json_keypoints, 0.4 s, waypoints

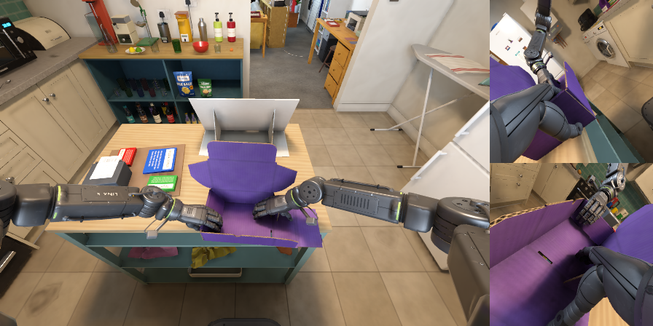R 449 -96 865, 2 2 -100, 7 100 2, 81, tips 13 -23 96, 18 102 97, 3 102 98, -11 103 94, -24 98 78. L 402 126 884, -1 -28 -96, 2 96 -28, 45, tips 13 -23 104, 18 -78 106, 3 -85 105, -10 -87 102, -24 -84 88. Base. Head 0 47. Camera 130 1 1493, 68 0 -73, 0 -100 0
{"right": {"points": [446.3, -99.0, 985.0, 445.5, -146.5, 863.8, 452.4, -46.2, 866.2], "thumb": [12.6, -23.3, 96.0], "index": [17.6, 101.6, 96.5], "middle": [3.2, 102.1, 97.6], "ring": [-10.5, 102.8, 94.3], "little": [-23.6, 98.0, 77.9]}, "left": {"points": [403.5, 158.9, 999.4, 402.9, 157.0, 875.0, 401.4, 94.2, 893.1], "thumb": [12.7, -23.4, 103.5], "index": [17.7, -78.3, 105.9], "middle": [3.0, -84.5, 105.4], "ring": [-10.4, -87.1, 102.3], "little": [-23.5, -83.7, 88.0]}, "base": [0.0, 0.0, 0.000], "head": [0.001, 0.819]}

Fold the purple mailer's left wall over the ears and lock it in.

{"right": {"points": [447.4, -99.2, 974.6, 444.3, -148.6, 854.3, 451.0, -48.2, 854.9], "thumb": [14.8, -22.9, 95.8], "index": [18.0, 101.6, 96.3], "middle": [4.3, 94.8, 101.4], "ring": [-10.6, 102.7, 94.1], "little": [-23.7, 99.2, 76.2]}, "left": {"points": [405.0, 150.1, 999.0, 404.1, 155.9, 876.4, 402.9, 105.2, 884.8], "thumb": [14.1, -32.7, 102.0], "index": [17.7, -69.1, 105.7], "middle": [3.0, -80.4, 105.4], "ring": [-10.4, -84.8, 102.3], "little": [-23.5, -85.7, 87.0]}, "base": [0.0, -0.1, 0.000]}
